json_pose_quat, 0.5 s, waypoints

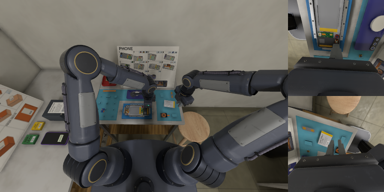R 380 -218 857, 0 0 -100, -94 -35 0, 13. L 400 -23 797, 1 0 -100, 100 -2 1, 0. Base. Head 0 56. Camera 41 0 1445, 56 0 -83, 0 -100 0
{"right": {"position": [0.380, -0.218, 0.857], "rotation": [0.002, -0.822, 0.569, 0.000], "gripper": 0.013}, "left": {"position": [0.400, -0.023, 0.797], "rotation": [0.001, 0.712, 0.702, 0.003], "gripper": 0.000}, "base": [0.000, 0.000, 0.000], "head": [0.000, 0.977]}

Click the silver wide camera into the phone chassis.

{"right": {"position": [0.381, -0.218, 0.856]}, "left": {"position": [0.401, -0.023, 0.793], "rotation": [0.001, 0.712, 0.702, 0.001]}}
